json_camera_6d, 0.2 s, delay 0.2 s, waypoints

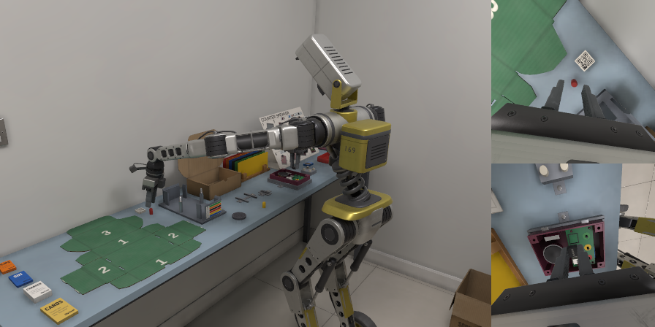R 240 12 1987, 0 95 31, 80 19 -56, 17. L -384 156 1639, -20 92 34, 15 -31 94, 35. Base. Camera 727, 0 -95 -32
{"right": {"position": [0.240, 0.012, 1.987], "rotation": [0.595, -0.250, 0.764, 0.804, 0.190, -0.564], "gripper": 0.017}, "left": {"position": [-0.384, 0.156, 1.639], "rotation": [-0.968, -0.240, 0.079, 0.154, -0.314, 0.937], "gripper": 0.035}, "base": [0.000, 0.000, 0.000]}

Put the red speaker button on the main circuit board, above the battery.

{"right": {"position": [0.242, 0.030, 1.998], "rotation": [0.625, -0.242, 0.742, 0.781, 0.200, -0.592], "gripper": 0.000}, "left": {"position": [-0.384, 0.156, 1.639], "rotation": [-0.968, -0.240, 0.079, 0.154, -0.313, 0.937], "gripper": 0.035}, "base": [0.000, 0.000, 0.001]}
